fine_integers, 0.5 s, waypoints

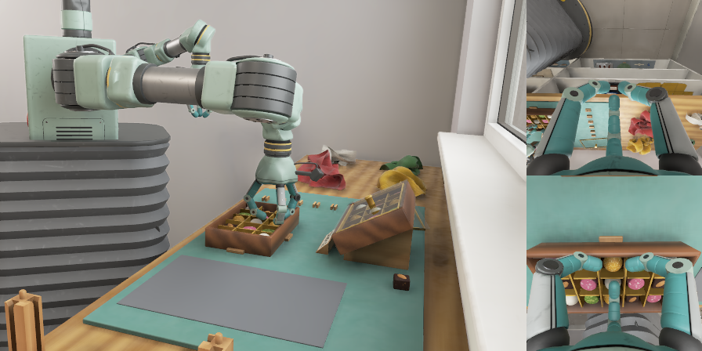R 431 -213 48, 0 -1 -100, -91 -41 1, 37, tips 0 -27 133, 22 13 133, -23 13 133. L 362 346 230, 0 0 -100, 8 100 0, 15, tips 0 15 147, 14 -8 147, -13 -8 147. Base. Camera 91 -1181 384, 30 93 -22, 95 -30 4
43111,-21329,4803,26306,-17047,4,3678,0,-2697,13293,2229,1266,13268,-2300,1329,13298,36185,34646,23030,-1285,-31376,27,1500,0,1532,14683,1362,-781,14668,-1336,-783,14710,0,0,0

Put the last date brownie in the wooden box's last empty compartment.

45101,-26713,12093,21677,-23363,-99,4754,0,-3164,13296,2734,1605,13288,-2781,1554,13297,36195,34664,23021,-1285,-31376,27,1517,0,1612,14682,1283,-724,14672,-1261,-728,14715,-3,-2,1
